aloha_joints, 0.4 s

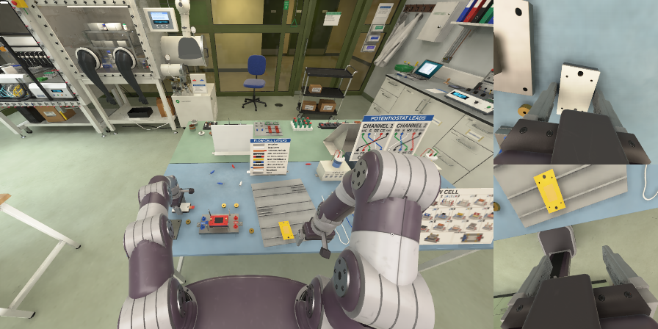R joints 18 4 36 126 1 12 -19, 288 -262 187, 1 0 -100, 0 -100 0, 94. L joints 21 77 13 44 0 45 70, 557 378 19, 0 0 -100, 100 1 0, 68. Torso joints 838. Base. Camera 26 0 868, 72 -1 -69, -1 -100 0
[0.364, 1.351, 0.231, 0.770, 0.001, 0.786, 1.216, 0.72, 0.314, 0.076, 0.637, 2.204, 0.010, 0.217, -0.324, 1.00, 0.838, 0.000, 0.000, 0.000]

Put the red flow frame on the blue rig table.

[0.355, 1.225, 0.272, 0.867, 0.000, 0.774, 1.225, 0.72, 0.315, 0.076, 0.637, 2.204, 0.011, 0.216, -0.326, 1.00, 0.838, 0.000, 0.000, 0.000]
